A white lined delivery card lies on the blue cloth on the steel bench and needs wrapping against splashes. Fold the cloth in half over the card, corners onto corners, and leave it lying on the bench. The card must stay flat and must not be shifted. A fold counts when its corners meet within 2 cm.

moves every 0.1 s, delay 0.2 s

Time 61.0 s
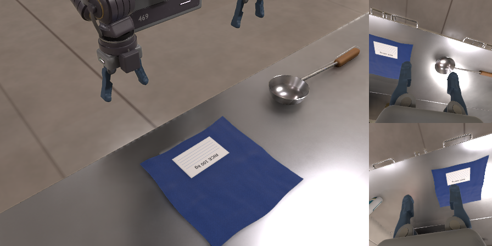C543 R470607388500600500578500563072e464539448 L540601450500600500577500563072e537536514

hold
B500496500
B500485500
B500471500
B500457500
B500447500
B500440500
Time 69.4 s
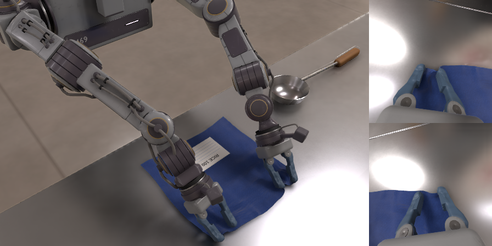C543 R521661339554569451433500426024e445595394 L559661369534569436411500454021e525601458

R500503510501500500492 L492503502501500501494
R500503508500500500495e498501497 L493503502
R500503507e498502497 L494503501
Re499503497 L495503501
L496503501
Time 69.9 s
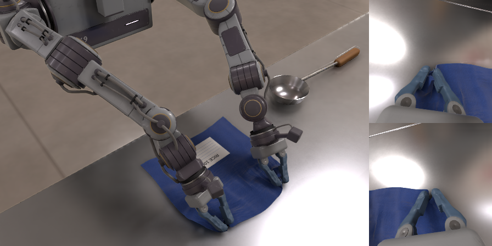C543 R522661343554569451433500426003e445594394 L556662369534569436412500453002e526600459

hold
R499502503 L498502502500501500500
R499497503499500499500 L498497502498501498500
R498491503496499496500 L498490502495501497500
R498483503493498492500 L498483503490502495500
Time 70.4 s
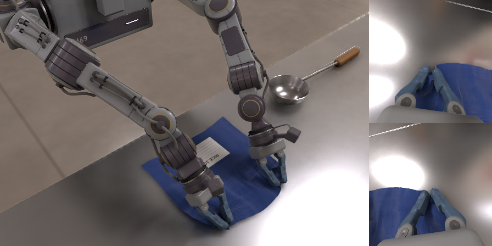C543 R522661343554569451432500426002e445594393 L556662369533569436411500454002e526600459

R498478502490496488500 L498478502486504494500
R498477503490495487500 L497477504485505493500
R496480505491495489500 L497480505487505494500
R497487504494497492500 L497487504491504496500
hold
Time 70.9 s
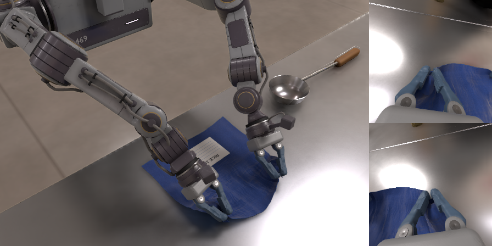C543 R521654345564555446436500423002e438586388 L554654371535555424409500458002e535595467

hold
R500500500
hold
hold
hold
R500497500499499499500 L500498501498501499500
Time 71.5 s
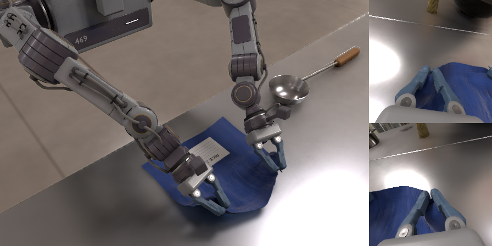C543 R521651345568549446437500422002e437586387 L554652371535549420408500460002e536595469

R499494501498498498500 L499495502497502499500
R498489504495495495500 L497489504493504497500
R496484506493493491500 L495484506490506496500
R493478510492490488500 L492478510487510496500
R490474513491487486500 L490475514485513496500
R486472517491482486500 L487472518483518495500
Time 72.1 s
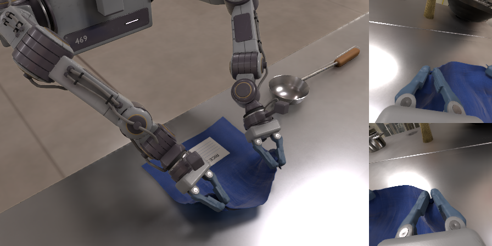C543 R520648347573543447441500419002e435584386 L553648372533543416407500464002e539594472

R484471520491478485500 L484472521483522495500
R482472522490472486500 L481474524483528494500
R481475524489467487500 L479477526484533492500
R480480526487463488500e487513492 L478481528485537490500
R478484528486461490500e491517493 L477485530487539489500
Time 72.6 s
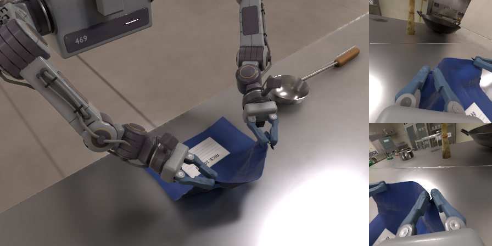C543 R514636354591520465465498406002e426579382 L547637380510520403401501490003e545592484

R478489530484460492500e493521494 L477490531489540487500
R478494531482459494500e490526493 L476494531490540484500
R478500532476458494500e488534492 L476500531489542478500
R477505531471457493500e487541493 L476504530486543474500
R476511529466457489500e493552498 L477510530481543471500
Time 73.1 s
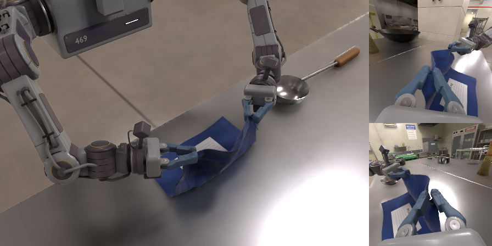C543 R505629366598506517518480404002e421585379 L537631393458505409412521542003e548594490

R476516526465459487500e497556503 L478514530478541471500
R477522522467465485500e500550506 L481520528477536472500
R479527519470471485500e500536506 L483526526478530475500
R482530517473475486500e501524506 L485529522479526478500
R485531516475477487500e506517506 L487531519480524479500
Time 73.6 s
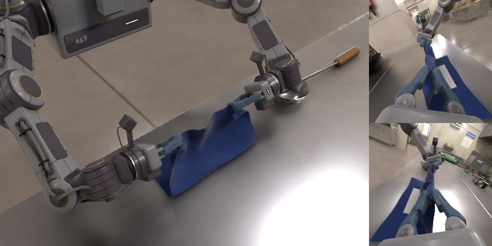C543 R495635379571514569558433454002e418608379 L527635406415514449470567568002e543609482

R489532512476479488500 L490532515482521480500
R492532510478482489500 L492532511484518481500
R494530506481486492500 L495528507487514484500e487512487
R496525504484490494500 L497524504490510486500
R498518501488494496500 L499517502493506490500
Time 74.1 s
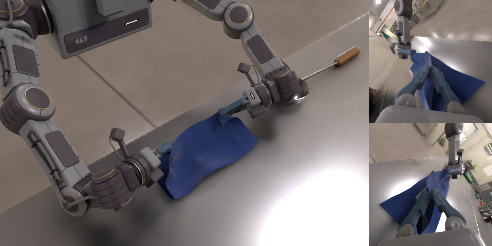C543 R490647384552529580552414497002e421614381 L522647413409529470510585551003e539615478

R500512500492497497500 L500512501496504493500
R500506500 L500507501498502497500
hold
hold
R500500500
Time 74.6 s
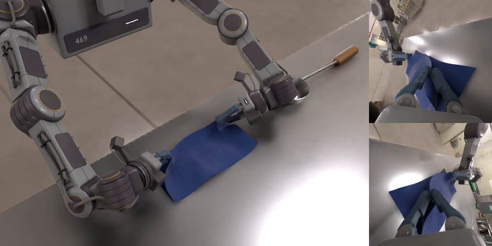C543 R489655386547539579545412516002e424616384 L522655414411539476527588539003e535618475

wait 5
R500500501
hold
hold
R498501503500499500500 L498502502501498497500
R497501505500498500500 L496502504502498495500e502493498
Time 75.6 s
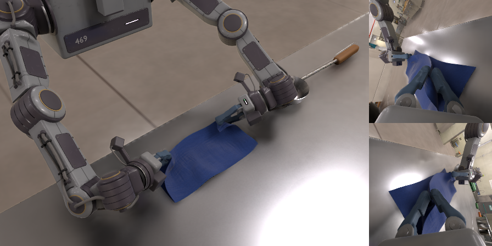C543 R489655385547539579545412516002e424616384 L522655414411539476528588539003e535618475

R495502508 L494502506503498493500e507478497
R495502508500497501500e499494497 L492501507503499493500e510458493
R495502508500497501500e498493497 L495501508503498492500e507444488
R496502507500497500500e498493497 L499502509503497492500e500444485
R496502507500499501511e499491497 L503502508504494492511
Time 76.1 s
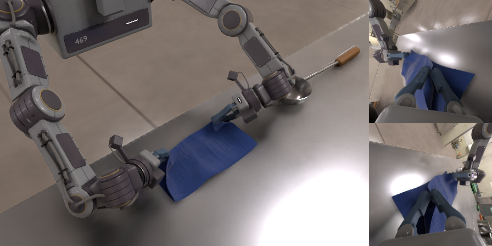C543 R488656388545539580545412517002e424616384 L519656416415547476535584542003e537612473

R498501505501502504500e500487496 L503501505505493495500
R500498504502506509521e503473494 L502499502509490498520e497469497
R502496502503514516500e507451493 L501497499515483500500e500465502
R502494502504522524520 L498495498522476502518
R502495502505530533500e512420503 L495494499530468503500e491453501
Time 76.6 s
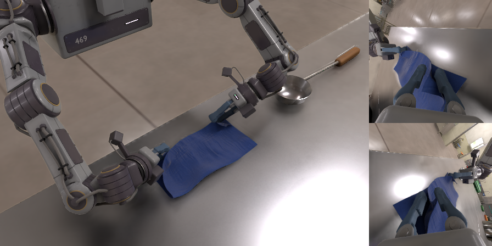C543 R487656391544541580551415515020e424610382 L519656418422555472536577552022e536593468

R500496503505536540516 L492495500535463503516e485451500
R499499509506539544500 L489497501539459503500e480453498
R498501514507539545500 L486501503540457503500
R498505518507538544500 L482505504539458503500
R498509520506535541500 L480508505536461503500
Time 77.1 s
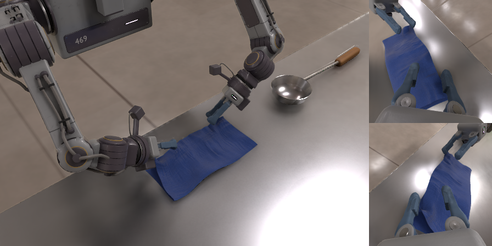C543 R488654393551561560585453475044e429579384 L516654417436568464494542590044e532573469

R497513520505530534500 L482512506530468503500
R497515516504523526500 L486515506523476502500
R497512511502513515500 L491517504513486501500
R497509505501506507500 L495515502506494500500
R495505499 L498510502
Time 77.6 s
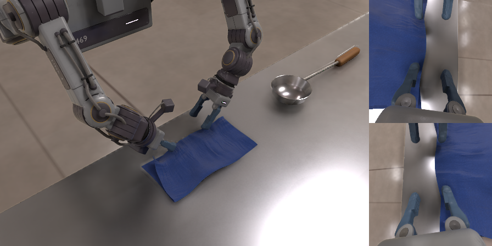C543 R487659401538581545575501434044e436565395 L509659419449581470447498585044e523563466

R492504494 L500505502
R486503489 L501505502
R483503487 L501505503
R479502484 L502505503
R478503482
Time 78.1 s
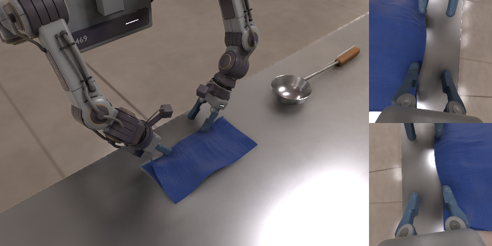C543 R483661398537582544573504432044e435565394 L509661420451582470445497583044e522564465

R478503483
R481503485 L501504503
R486504490 L501502503502499500500
R492505495 L502500503
R495505498 L504499505
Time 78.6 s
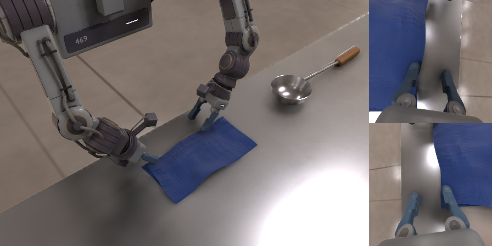C543 R476661392538581544574503432044e431565391 L509661420450581470445497584044e523565465

L506499507
L510500510
L514501513
R498505501 L519502517
L521502518
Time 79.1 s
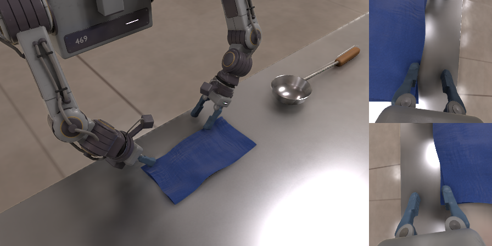C543 R474661391538581544574502432044e430565390 L511661422451582471444496583044e523564466

L520502518
R498504501 L517501516
R498501501 L512498512
R497495499 L507492507e499494503
R496485496e498490505 L506483503
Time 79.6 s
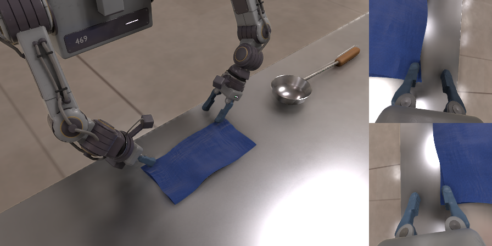C543 R475661391538581544574502432044e430565390 L520661429451582471445496583044e528564470

R497475491 L509474501
R497468485 L515468501
R495467481 L520466502
R494471482 L519472502
R495479485 L515479502
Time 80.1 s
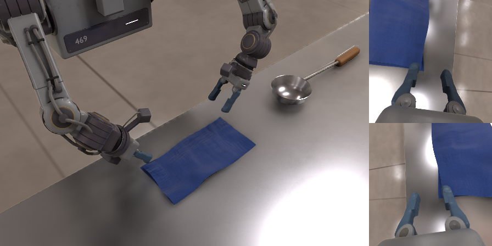C543 R473652387537582544573504432044e428561392 L524652431451582471444496583044e527559474

R497488491 L509488501
R499495496
L501499500
hold
hold
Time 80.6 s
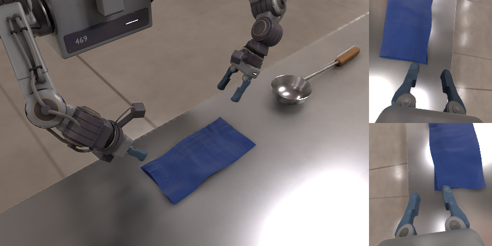C543 R471645382537582544573504432044e423557392 L529644431451582471445496583044e528555479

R505504501500499500494 L497505499
R511509502499499499488 L493510498
R520515504499498499500 L487517495
R527521506499497499488 L483523493
R531524507498497498500 L480527493
R532524507498497498492 L480527493
R527520506 L483522494
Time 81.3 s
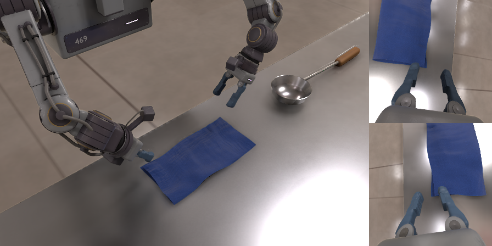C543 R477649384536582545575503434028e427561391 L526649430451582471445496583044e527557476

R520516504499498499500 L487518495
R511514503 L493514497
R505513501 L497513499
R501511501 L499511500
R500508499 L500508500
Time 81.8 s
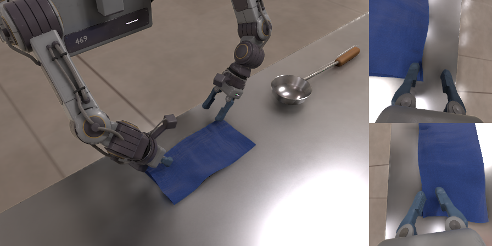C543 R488658386536582545577501437020e434570390 L519659427451582471445496583044e527563470

R495505495 L500505500
R489503491
R484501488
R481501487
R481501487
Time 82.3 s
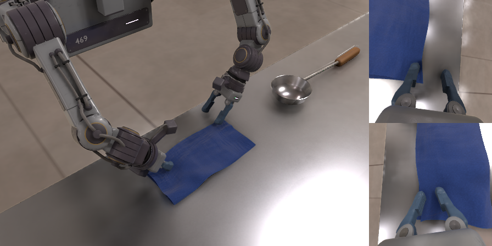C543 R487661385536582545577500437020e434573389 L519661427451582470445497583044e527565470

R482501488500500500524 L500504501
R487498491 L500500501
R491493494 L501495502
R495483494 L504485502
R497474491 L509475502
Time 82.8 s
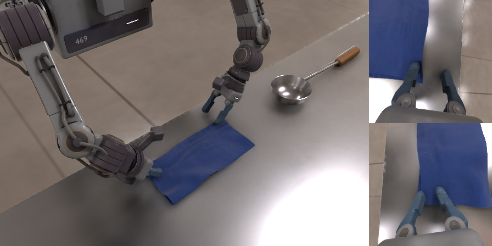C543 R480661380537582545577500437023e430573387 L519661427451582470445497583044e527564470

R496468486 L516468502
R495466481 L519466502e499483514
R495470482 L519471502
R495477485 L516478502
R497487491 L510487501
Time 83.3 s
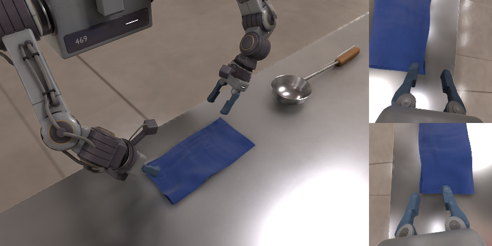C543 R478650375537582544577500436044e425567387 L523651428451582471444496583044e527558474

hold
hold
hold
hold
hold
